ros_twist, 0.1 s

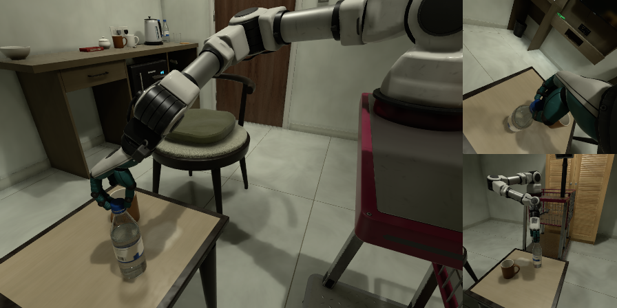R 813 175 216, 0 1 -100, 94 34 0, 22, tips 14 29 124, 25 66 124, 6 66 124, -10 43 56. Camera 407 477 572, 36 -81 -47, -91 -41 1

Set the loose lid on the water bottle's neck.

twist: {linear: {x: 0.000, y: 0.001, z: 0.000}, angular: {x: 0.01, y: 0.00, z: -1.58}}
gripper: {position: 0.007}
thumb: {thumb_x: 0.000, thumb_y: 0.000, thumb_z: 0.000}
index: {index_x: 0.000, index_y: 0.000, index_z: 0.000}
middle: {middle_x: 0.000, middle_y: 0.000, middle_z: 0.000}
ring: {ring_x: 0.000, ring_y: 0.000, ring_z: 0.000}
